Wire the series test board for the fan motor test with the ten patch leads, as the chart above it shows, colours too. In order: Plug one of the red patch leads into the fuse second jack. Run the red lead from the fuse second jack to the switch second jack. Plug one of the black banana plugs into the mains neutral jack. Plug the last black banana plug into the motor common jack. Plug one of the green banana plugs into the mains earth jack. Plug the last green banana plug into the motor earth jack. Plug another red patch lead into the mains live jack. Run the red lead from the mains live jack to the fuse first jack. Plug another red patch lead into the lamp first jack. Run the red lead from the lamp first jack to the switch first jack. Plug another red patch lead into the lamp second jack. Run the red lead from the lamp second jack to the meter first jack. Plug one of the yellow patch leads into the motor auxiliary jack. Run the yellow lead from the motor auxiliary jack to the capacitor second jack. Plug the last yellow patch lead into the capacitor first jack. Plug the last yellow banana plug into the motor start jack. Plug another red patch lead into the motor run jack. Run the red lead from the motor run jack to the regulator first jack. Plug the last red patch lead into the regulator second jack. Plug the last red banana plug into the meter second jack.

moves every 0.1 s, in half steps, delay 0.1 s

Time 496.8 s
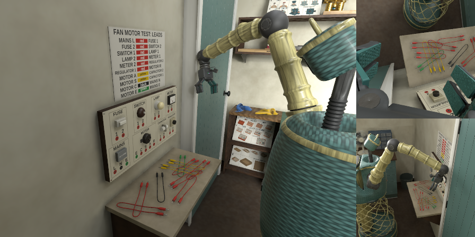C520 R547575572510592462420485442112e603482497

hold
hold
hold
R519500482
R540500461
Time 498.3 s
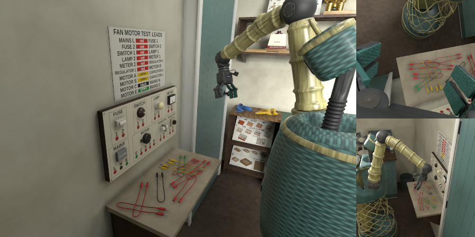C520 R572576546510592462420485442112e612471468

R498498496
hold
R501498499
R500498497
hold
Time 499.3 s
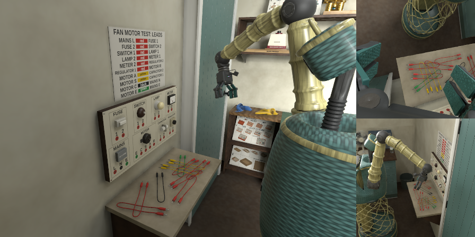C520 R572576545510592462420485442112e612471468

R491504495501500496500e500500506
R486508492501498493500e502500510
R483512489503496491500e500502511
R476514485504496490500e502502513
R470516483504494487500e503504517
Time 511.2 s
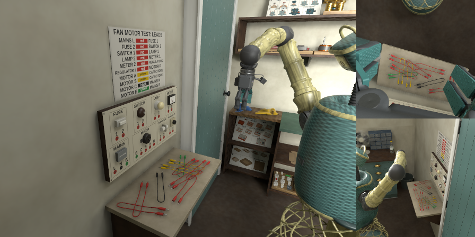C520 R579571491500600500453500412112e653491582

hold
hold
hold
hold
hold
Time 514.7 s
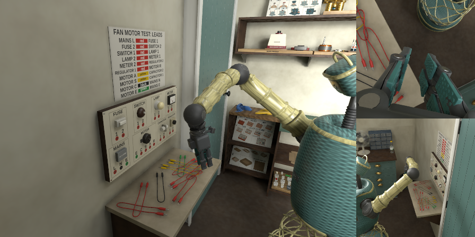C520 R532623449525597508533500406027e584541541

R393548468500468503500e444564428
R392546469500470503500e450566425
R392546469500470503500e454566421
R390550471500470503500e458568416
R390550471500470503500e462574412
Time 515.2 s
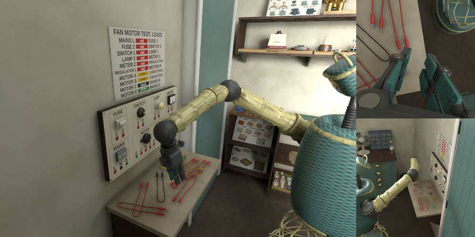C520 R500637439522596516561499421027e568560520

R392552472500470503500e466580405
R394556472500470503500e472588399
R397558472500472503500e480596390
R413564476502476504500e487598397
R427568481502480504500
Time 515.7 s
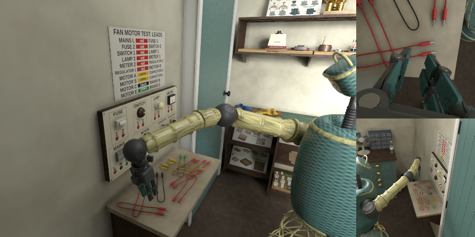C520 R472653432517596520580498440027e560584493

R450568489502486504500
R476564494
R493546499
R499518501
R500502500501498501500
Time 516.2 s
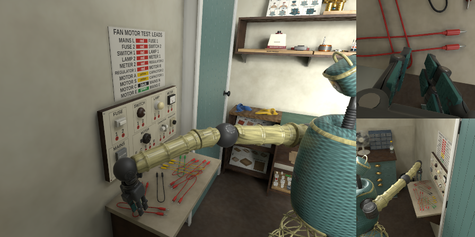C520 R463668430514597522585499447027e559603477

hold
R499500501
hold
R499506507500506500487
R498520511500512500500
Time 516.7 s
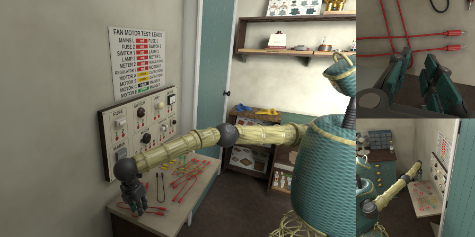C520 R463668430514596522585500447027e559603477

R498528514500512500500
R502528510
R504520504
R504512501
R501508501
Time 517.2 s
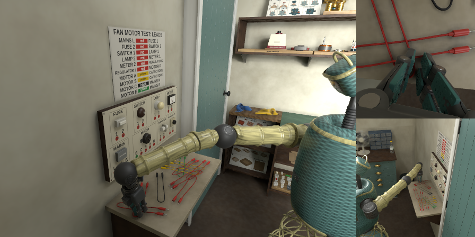C520 R463675432516596521581500442014e558606479

hold
hold
R500502500500500500486
hold
hold
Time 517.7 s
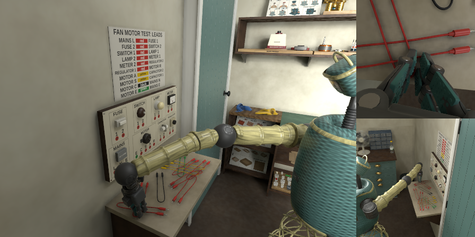C520 R463675432515597521581500442003e558606480

hold
R500496500
R501476501
R503452503
R507428504
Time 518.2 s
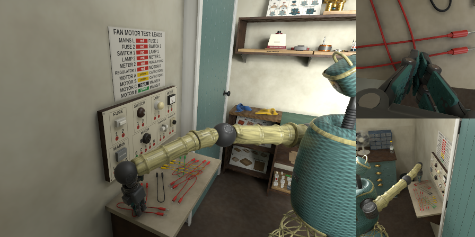C520 R463672433515596521581500442002e558604480

R510414507500498500500e502448521
R512408508500494500500e504446525
R510410510499494499500
R510408512499494499500
R510410512501494499500
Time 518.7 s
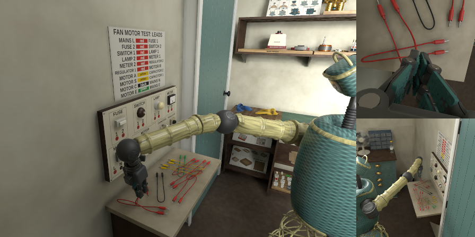C520 R466649435514597521583500445002e559590486

R510410512501494499500
R509408511500494500500
R506408511500496500500e511464500
R506408508e510474487
R502410504501498499500
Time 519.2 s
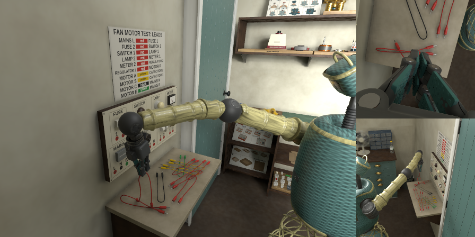C520 R468624438513597522586500449002e563576488

R501412501
R503428500
R501450499
R499476499
hold
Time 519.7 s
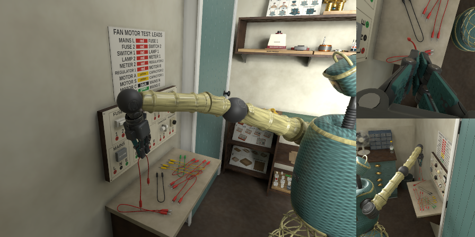C520 R468605438513597522586500450002e566573478

R501500501
hold
hold
R500500497
hold
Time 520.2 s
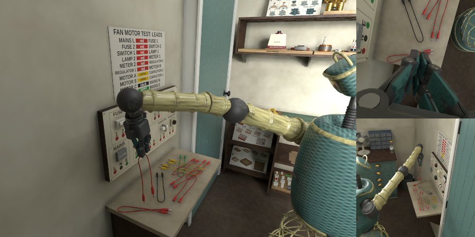C520 R468604438513597523586500450002e567573477

R500500500
hold
hold
hold
hold
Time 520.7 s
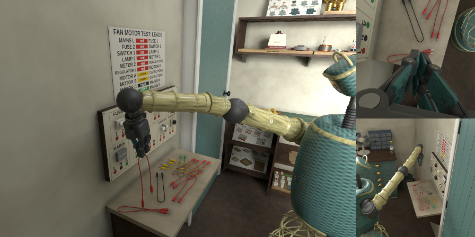C520 R468605438513597523586500450002e567573477

hold
hold
hold
hold
hold
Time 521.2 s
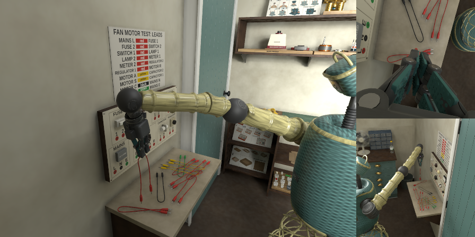C520 R468605438513597523586500450002e567573477

hold
hold
hold
hold
hold
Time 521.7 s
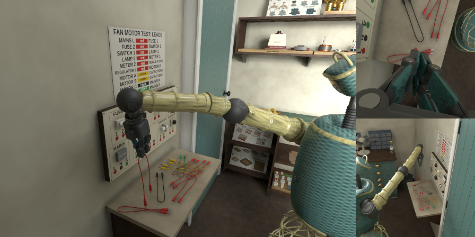C520 R468605438513597523586500450002e567573477

hold
hold
hold
hold
hold
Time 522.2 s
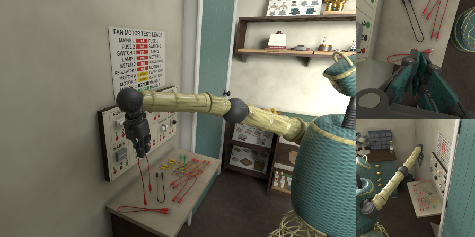C520 R468605438513597523586500450002e567573477

hold
hold
hold
hold
hold
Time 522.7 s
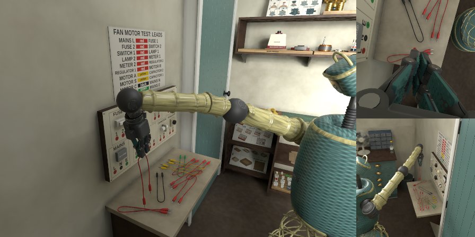C520 R468605438513597523586500450002e567573477

hold
hold
hold
hold
R495500509503500506500
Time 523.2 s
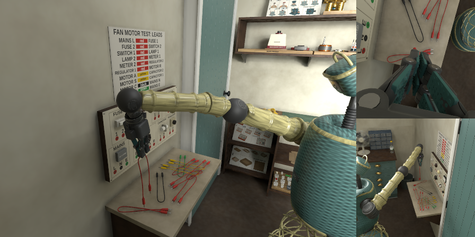C520 R468605438513597523586500450002e567573477

R489500517508500515500
R487500529514498526500
R484500534518496536500e514430579
R481502537523496543500
R479506540526496549500
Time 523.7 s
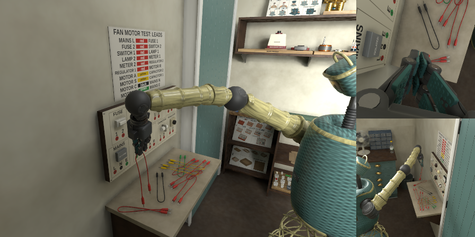C520 R465605444495594533585521452002e569562489

R480506539524496547500
R483504536521496542500e526450530
R484504529515498531500
R487508523509498520500
R496530510
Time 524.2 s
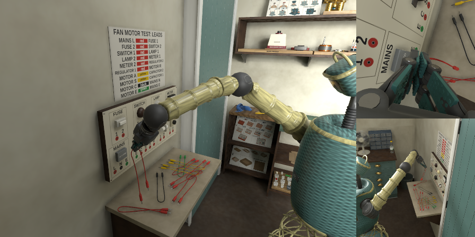C520 R460607454459576551569562463002e575547500

R510552495498500496500
R539568479483500468500e474536519
R568572465470500441500e463556534
R584568461465500432500e461564532
R589564455467500433500e464566527
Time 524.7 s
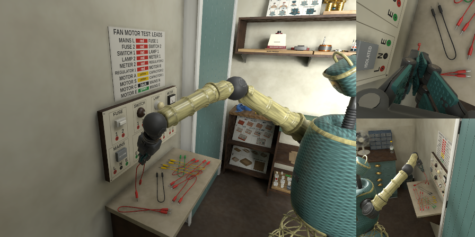C520 R467621451475587542580543458002e572553504

R585568454474502451500e471554525
R578574458483502468500
R574580462491500483500
R570584464496500493500e492518514
R565586465e490520510
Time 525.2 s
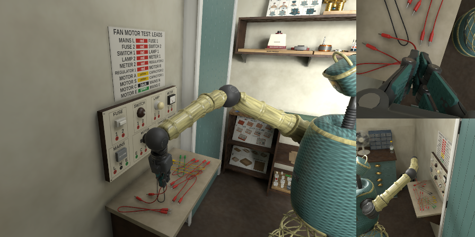C520 R489641439510597524589502454002e566564510

R563588468e490522505
R559592470e490524499
R553592473499500499500e487530496
R533578482
R517558491499500499515
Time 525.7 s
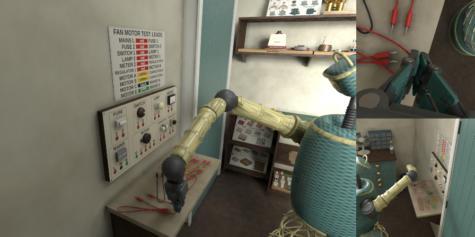C520 R507668430512597523588500453002e563571511

R507532496
hold
hold
R500494500
R500470500
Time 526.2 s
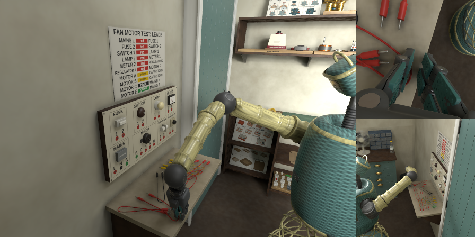C520 R508674430512597523588500453017e562574510

R500448500e510476507
R503458500e506484505
hold
hold
hold
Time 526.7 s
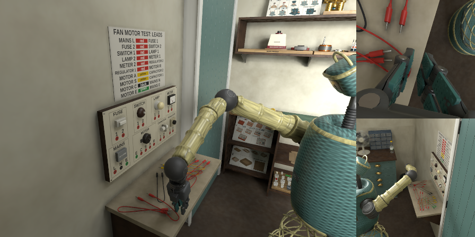C520 R508666429512597523588500453017e563570511

R497466503497482503503
R493434504494462503506e513468524
R490404510497442500500e519460526
R488400519507424498500e522456521
R484418532524416501500e524452501
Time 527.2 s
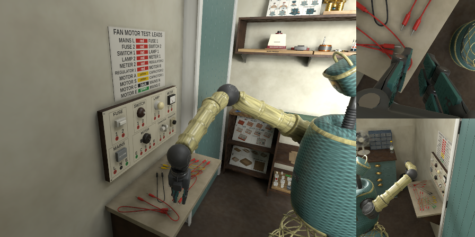C520 R506651431503597523599500485023e566564515

R481446543541414506500e526448484
R477474547551418515500e529446475
R472488548556424525500e533442474
R463506545561432538500e534446461
R454520540561440549503e529458445
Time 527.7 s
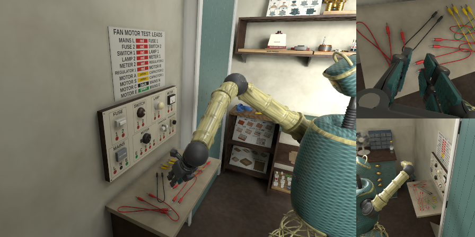C520 R500640443463578550581501558023e573550512

R443546534555448558500e513484427
R437568532546458557507e495518418
R437590532528474537500e474550440
R444600530512488517500e461570471
R458586527503496506500e464564491
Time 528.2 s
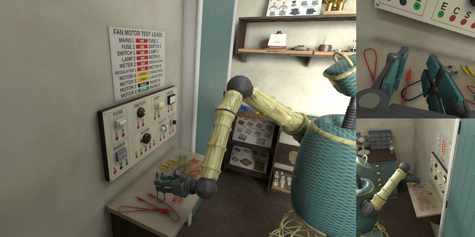C520 R484657453420532552554499584033e574550496

R474566519e473550497
R487534505
R497512500
hold
hold
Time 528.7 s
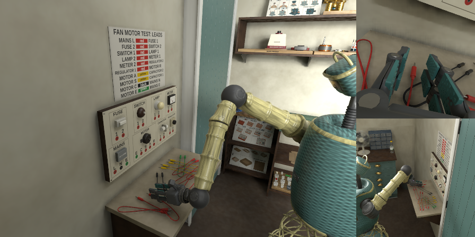C520 R479668456419530551554500584033e568561494

R492510509500500500496
R485520516500500500492
R482524519
R484520517
R490516510
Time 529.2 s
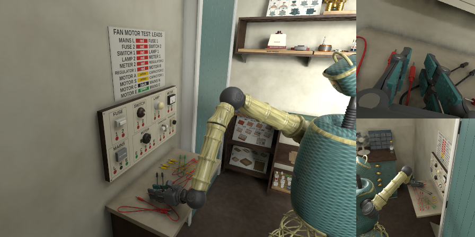C520 R476672459419530551554500584025e567564495

R497512503500500500474
Re497506506
hold
R501502501
R504498501
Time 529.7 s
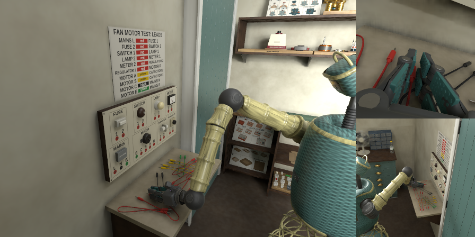C520 R475674460419530551553500585010e566566495

R515474495
R526442486e523452505
R537410475499500499500e533432509
R544394468497502497500e543422507
R544388462497504494500e547422506
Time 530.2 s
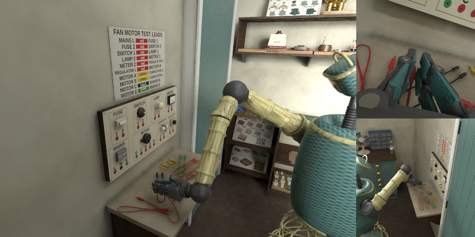C520 R480663457419530551553500585010e570557496

R543388455497504494500e547430503
R540388452496506493500e545436501
R535388454496506493500e544440503
R523382461497504494500e544444506
R505382474e541450509
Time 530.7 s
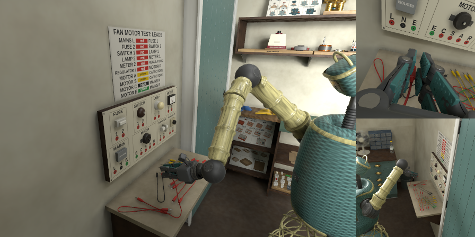C520 R491633445423537552556500583010e583538497

R469392501503496506500e532464516
R431406526506490511500e519476526
R409422544507488513500e507488537
R405432548507486510500e498498540
R400450551504488507500e488510539
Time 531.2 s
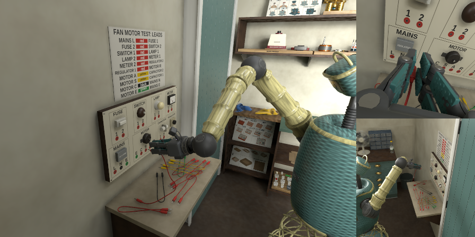C520 R480605448419532550552500585010e590529503

R396466555503492506500e480522536
R411486548e477526525
R437498534e479524516
R469498518
R490500505
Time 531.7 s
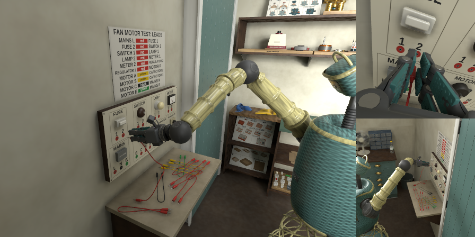C520 R455597461415528546547500588010e585534510

R500502500500498500500
R500502500
hold
hold
R500500497
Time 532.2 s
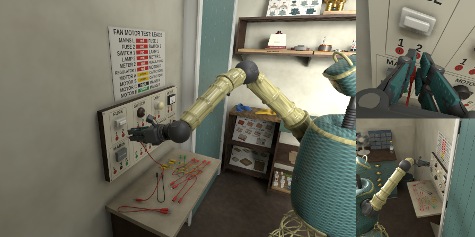C520 R455597461415528545547500589010e585535511

hold
hold
hold
R489498509499502499500
R481494518
R483496515
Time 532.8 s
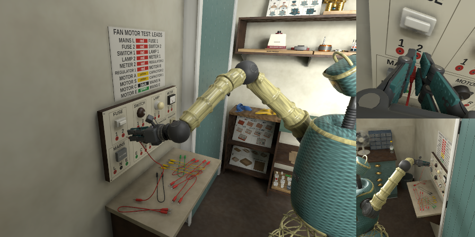C520 R454597462415528545547500588010e584535511

R490498507
R492498503
R489498503
R489500506
R490500507
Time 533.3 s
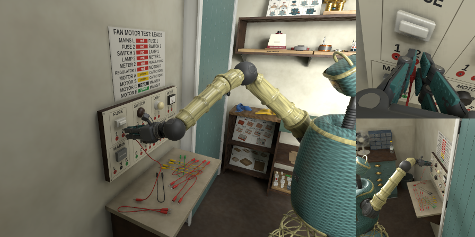C520 R450597464416529545547500588010e583536511

hold
hold
hold
hold
R494500503506500511500e496506493
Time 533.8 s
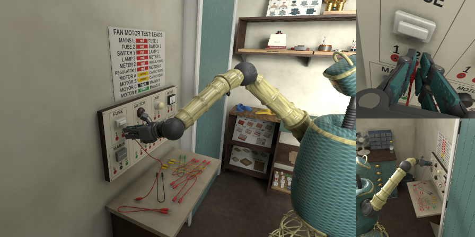C520 R449597465416529545547500588010e583537511

R492500503509500520500
R490500505508500515500
R490498505504500507500
R486498509
R482498510
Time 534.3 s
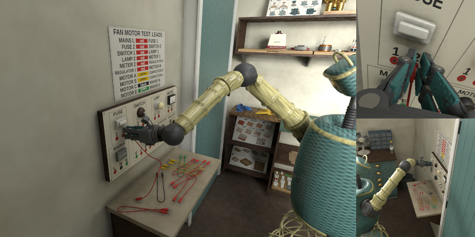C520 R448597465414520547548500588010e582538509

R479500511
R478502512
R482502510
R482500510
hold
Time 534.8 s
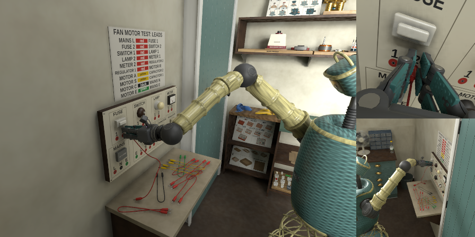C520 R447597466414520547548499588010e582538509

R485500508
R489500506
R494500503502500504513e497504503
R497500503
R497500503500500503500
